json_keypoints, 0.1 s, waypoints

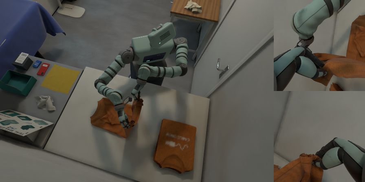R 670 -341 303, 62 33 -71, 78 -36 51, 0, tips 13 30 105, 18 43 106, 3 42 106. L 505 -240 302, 49 7 -87, -48 85 -20, 2, tips 12 -27 105, 18 -42 105, 1 -42 106. Base. Camera 896 -350 1315, -40 11 -91, 24 97 1
{"right": {"points": [595.0, -380.8, 387.4, 662.0, -337.2, 297.4, 677.6, -344.4, 307.7], "thumb": [12.6, 29.9, 104.9], "index": [17.8, 42.6, 105.7], "middle": [3.5, 42.3, 106.1]}, "left": {"points": [446.6, -248.5, 406.6, 499.9, -230.8, 300.0, 510.5, -249.4, 304.4], "thumb": [12.5, -27.4, 105.3], "index": [17.9, -41.7, 105.4], "middle": [1.3, -41.9, 105.8]}, "base": [0.0, 0.0, 0.000]}

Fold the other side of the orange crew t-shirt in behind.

{"right": {"points": [597.9, -373.4, 387.8, 664.9, -330.4, 297.4, 680.4, -337.6, 307.7], "thumb": [14.8, 54.5, 94.1], "index": [15.9, 25.2, 97.5], "middle": [4.0, 33.7, 101.4]}, "left": {"points": [449.1, -242.5, 407.0, 502.8, -225.7, 300.6, 512.5, -242.7, 304.6], "thumb": [15.6, -54.2, 94.4], "index": [15.2, -25.3, 97.2], "middle": [3.8, -32.5, 100.7]}, "base": [-0.2, -1.4, -0.004]}
